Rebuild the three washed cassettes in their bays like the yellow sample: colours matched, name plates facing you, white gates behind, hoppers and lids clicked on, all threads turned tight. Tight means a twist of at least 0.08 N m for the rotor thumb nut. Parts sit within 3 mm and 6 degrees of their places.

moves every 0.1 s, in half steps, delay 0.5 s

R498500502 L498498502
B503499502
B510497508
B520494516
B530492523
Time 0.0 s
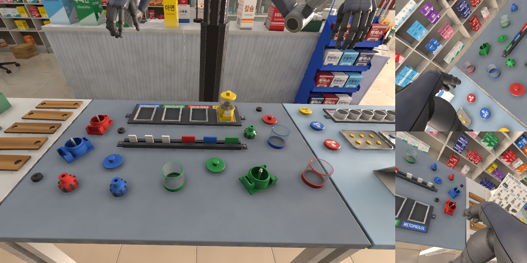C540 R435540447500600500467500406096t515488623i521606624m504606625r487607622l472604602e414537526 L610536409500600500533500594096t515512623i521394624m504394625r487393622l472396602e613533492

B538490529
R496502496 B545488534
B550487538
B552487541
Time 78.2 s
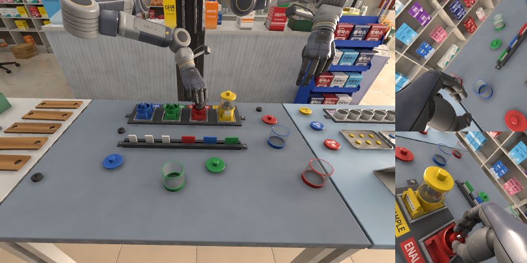C540 R502596407503600499549498413012t515533623i524560625m505560625r490543556l478541551e417523404 L584561390500600500535500594026t515474624i523433625m506432626r490460566l479461560e616507489

R500474502502500504500t500497500i500504500m500504500 L480542544500536500500e496542516
R492454502t500495500i500506500m500506500r500499502l500499501 L478542546500538500500e494540514
R458450496502502502500t500497500r500500504l501497503 L480542544500538500500
R418454490502504502500i500503500m501503501r500498506l500498505 L480544544500536500500
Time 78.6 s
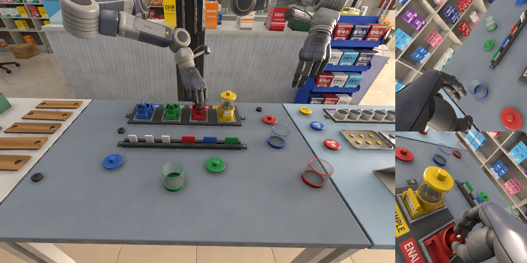C540 R502596407503600499549498413015t515531624i524561626m505561625r490543556l478541551e417523404 L582565394500600500546500589039t515480624i523426625m506426625r490460566l479461560e616512491

R398462488500504500500t500499501r500499503e392454554 L478544546500536500500
R394468488500504500500m501500500r500500502l500500502e390448568 L478542546500538500500e496528508
R396470488500504500500r500500502l501500502e392448586 L480546544502538500500
R396472488500506500500 L482548544500536500500
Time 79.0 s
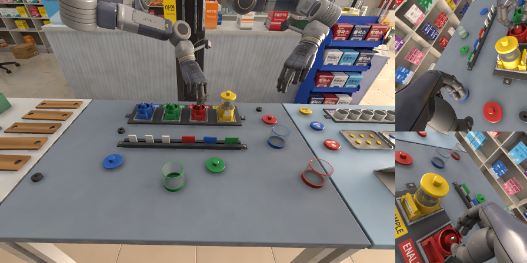C540 R499588407501600500549500413025t515527624i524567626m505567625r490542558l478540552e413515405 L578575404500600500570501572040t515480624i523426625m506426625r490460566l479461560e615521496

R396476488r500500502e402480618 L480550544500536500500
R394474488500504500500r500500502l500500502e410504634 L482550540500534498500
R394474486500506500500e432488634 L486546528500524498500
R394474486500506500500r500499501e456478630 L492538516500512500500
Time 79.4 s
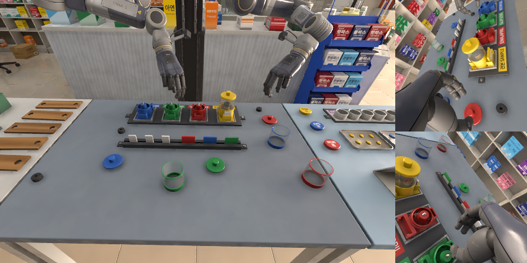C540 R473579403501600500545500411027t515526625i524568626m506567625r490541563l479539557e388505420 L572587414499600500589501546040t515480624i523426625m506426625r490460566l479461560e613528498

R394474486500506502500r500499501l500500501e468482626 L498524508
R394476486500504502500e478496618
R394476486500504500500e488508606 L500498502500500500500
R394476488500504500500e496512590
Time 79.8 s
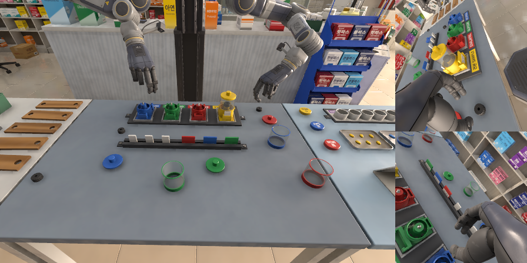C540 R453574400501600500542500409027t515526625i524568626m506567625r490541565l479539559e369501448 L569597421500600500596500527040t515480624i523426625m506426625r490460566l479461560e612534499

R394478488500504502500e502512570
R394478488500504502500e504512556 L500500500
R398478488500504500500e504516544
R404478488500504500500e502520530
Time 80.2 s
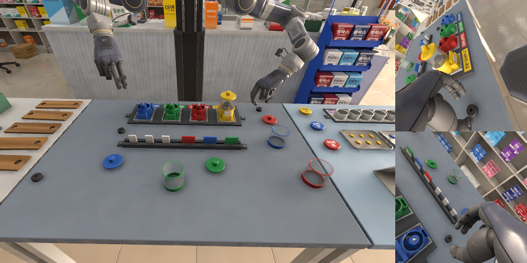C540 R429569397501600500538500408027t515526625i524568626m506567625r490540566l479539559e364500475 L569600422500600500597501525040t515480624i523426625m506426625r490460566l479461560e611535499

R424482492e500518518
R446488496500502502500e500510510
R472494498e500504504
hold
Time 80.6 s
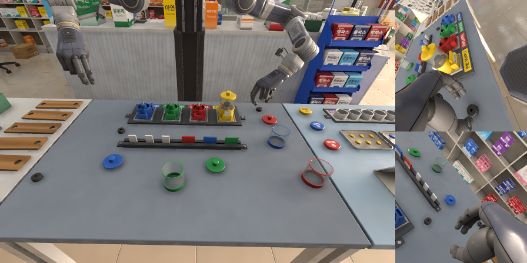C540 R406564394501600500535500406027t515526625i524568626m506567625r490540566l479539560e364503488 L569600422500600500597500525040t515480624i523426625m506426625r490460566l479461560e611535499

R502498502500500500500
hold
hold
hold
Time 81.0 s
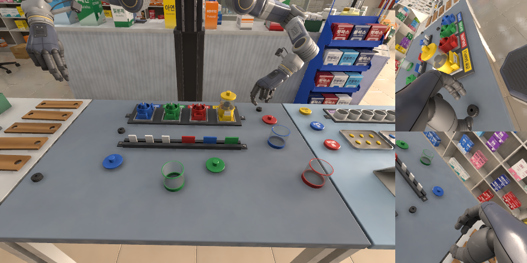C540 R393561392500600500533500406027t515526625i524568626m506567625r490540566l479539560e364506491 L569600422500600500597500525040t515480624i523426625m506426625r490460566l479461560e611535499

R502500502 L502500502
R502502502
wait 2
R500498504
hold
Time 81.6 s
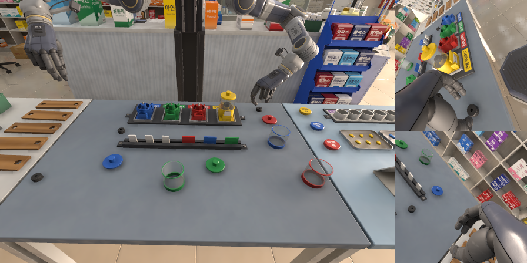C540 R393561392500600500533500406027t515526625i524568626m506567625r490540566l479539560e364506491 L569600422500600500597500525040t515480624i523426625m506426625r490460566l479461560e611535499

L502504502
L504516502
L504526502
L502530502
L500528502t500496501i500504501m500504500
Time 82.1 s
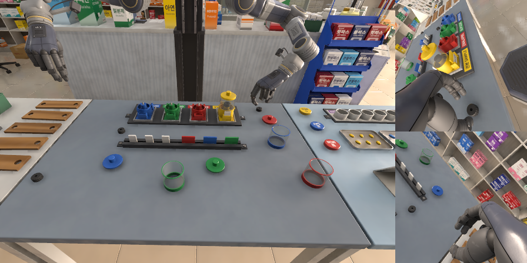C540 R393561392500600500533500406027t515526625i524568626m506567625r490540566l479539560e364506491 L569600422500600500597500525040t515480624i523426625m506426625r490460566l479461560e611535499

L500520502
L500512502500500498500t500498500i500501500m500501500
Lt501490498i500504499m500505499r500500499l500500499
Lt500499500i500501500m500501500r500500501l501500500
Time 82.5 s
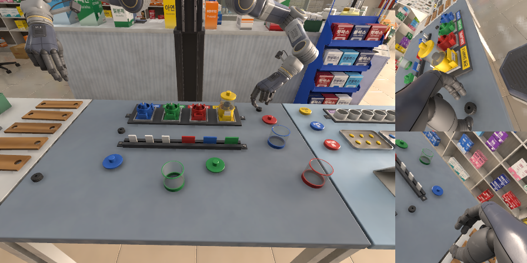C540 R393561392500600500533500406027t515526625i524568626m506567625r490540566l479539560e364506491 L570604422500600500597500525040t515480624i523426625m506426625r490460566l479461560e610538498

Lt500498500i500504500m500504500
Lt499498501i500505500m500504500r500500501
Li500506500m500505500
Lt500496500i500505500m500505500
